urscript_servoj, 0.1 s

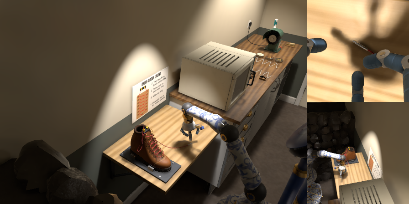R joints 13 34 -14 69 -5 80 -83, 532 -245 872, -11 -18 -98, 50 84 -21, 45, tips 0 -57 145, 15 8 132, -15 8 133. Torso joints 325. Base. Camera 128 1117 2038, 38 -75 -54, -88 -48 5
servoj([0.2352, 0.5859, -0.2389, 1.2000, -0.0844, 1.3951, -1.4522])
rq_move(175)
set_thumb([0.000, -0.057, 0.145])
set_index([0.015, 0.008, 0.132])
set_middle([-0.015, 0.008, 0.133])
set_torso([0.325])
set_base([0.000, 0.000, 0.0000])

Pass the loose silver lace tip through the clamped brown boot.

rq_move(156)
set_thumb([0.000, -0.075, 0.143])
set_index([0.015, 0.008, 0.133])
set_base([0.000, 0.000, 0.0003])
